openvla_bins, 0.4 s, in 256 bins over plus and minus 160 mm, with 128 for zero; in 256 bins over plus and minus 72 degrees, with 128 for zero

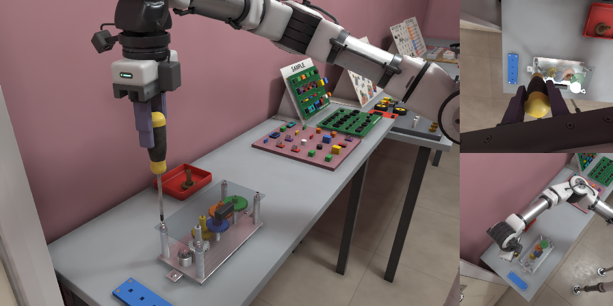R -120 -30 546, -2 89 46, 28 -43 86, 33. Base. Camera 1275, 1 -90 -44

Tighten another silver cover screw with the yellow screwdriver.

128 134 131 128 139 134 55 128 128 128
